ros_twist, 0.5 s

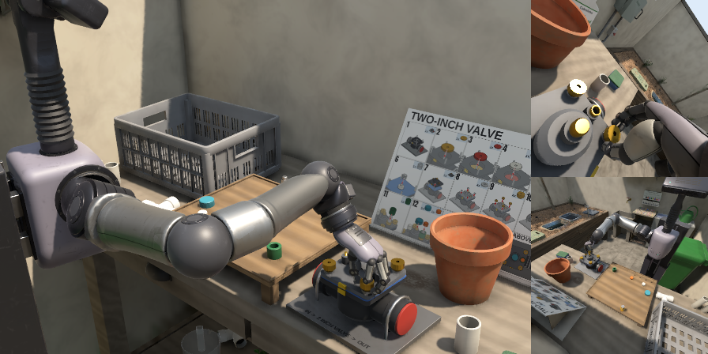R 444 -425 122, 0 2 -100, 27 -96 -1, 26, tips 13 20 104, 21 59 105, 6 59 105, -8 34 52. Base. Camera -179 -1133 768, 47 78 -42, 85 -53 -4

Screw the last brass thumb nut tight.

twist: {linear: {x: -0.002, y: -0.001, z: 0.000}, angular: {x: -0.01, y: -0.01, z: 0.74}}
gripper: {position: 0.007}
thumb: {thumb_x: 0.001, thumb_y: 0.008, thumb_z: 0.000}
index: {index_x: -0.002, index_y: -0.008, index_z: 0.000}
middle: {middle_x: 0.000, middle_y: -0.004, middle_z: -0.001}
ring: {ring_x: 0.000, ring_y: 0.000, ring_z: 0.006}
cmd_vel: {linear: {x: 0.000, y: 0.000}, angular: {z: 0.000}}
